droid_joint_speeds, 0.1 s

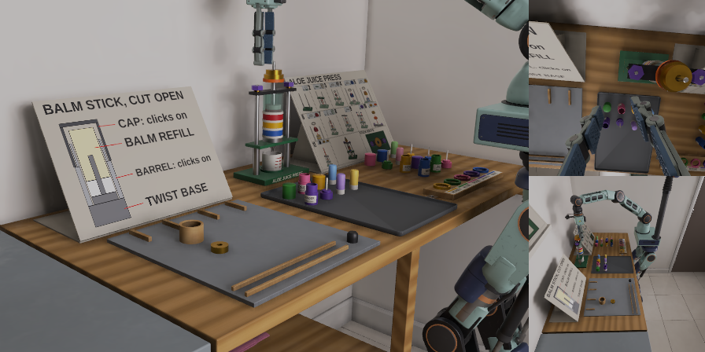R joints -19 50 22 45 -17 87 15, 601 301 342, 1 0 -100, 34 -94 0, 46. Torso joints 384. Base. Camera -432 1429 441, 65 -71 -26, -74 -68 1

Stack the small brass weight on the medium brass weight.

[-0.28, 0.07, -0.02, 0.29, -0.01, -0.34, 0.35, 0.66, 0.001, 0.000, 0.000, 0.00]
